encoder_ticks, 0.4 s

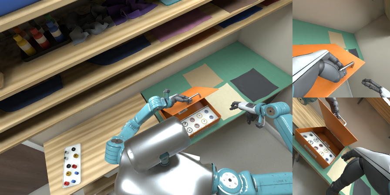R joints 88 77 -73 106 105 -64 -24, 470 -328 263, 0 0 -100, 63 78 0, 96, tips 15 -12 123, 21 106 124, 4 106 125. L joints 44 13 -34 125 38 -81 126, 475 -43 319, 11 -98 -16, -76 -18 62, 0, tips 20 -45 121, 20 -54 124, 5 -41 119. Torso joints 306. Base. Camera -56 -77 1178, 48 29 -83, 29 -94 -16
3052,2919,1213,3254,3241,1321,1772,96,15,-12,123,21,106,124,4,106,125,2549,2201,1662,3466,2482,1129,3484,0,20,-45,121,20,-54,124,5,-41,119,306,0,0,2048

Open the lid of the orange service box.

3053,2918,1213,3253,3240,1320,1774,96,15,-12,123,21,106,124,4,106,125,2583,2221,1773,3384,2653,1144,3478,0,20,-70,107,20,-33,114,5,-41,119,306,0,0,2048
